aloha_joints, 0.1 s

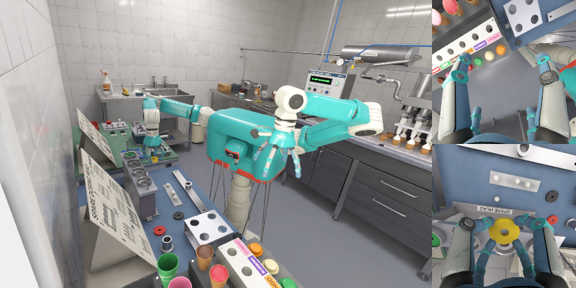R joints 88 73 -73 112 102 -89 24, 429 -277 227, 0 0 -100, 83 56 0, 46, tips 0 -29 123, 30 0 123, 0 30 123, -29 0 123. L joints 137 81 -107 102 -53 98 -47, 391 322 417, 0 0 -100, 0 -100 0, 126, tips 0 73 123, 73 0 123, 0 -73 123, -73 0 123. Torso joints 401. Base. Camera 1000 534 736, -73 -55 -39, -63 77 8
[2.398, 1.421, -1.867, 1.774, -0.918, 1.715, -0.827, 1.00, 0.000, 0.073, 0.123, 0.073, 0.000, 0.123, 0.000, -0.073, 0.123, -0.073, 0.000, 0.123, 1.538, 1.273, -1.274, 1.960, 1.784, -1.547, 0.427, 0.37, 0.000, -0.029, 0.123, 0.030, 0.000, 0.123, 0.000, 0.030, 0.123, -0.029, 0.000, 0.123, 0.401, 0.000, 0.000, 0.000]

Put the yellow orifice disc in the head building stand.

[2.397, 1.420, -1.867, 1.772, -0.918, 1.715, -0.828, 1.00, 0.000, 0.073, 0.123, 0.073, 0.000, 0.123, 0.000, -0.073, 0.123, -0.073, 0.000, 0.123, 1.591, 1.133, -1.271, 1.779, 1.787, -1.596, 0.453, 0.25, 0.000, -0.025, 0.122, 0.024, 0.000, 0.121, 0.002, 0.023, 0.121, -0.022, 0.000, 0.121, 0.401, 0.000, 0.000, 0.000]
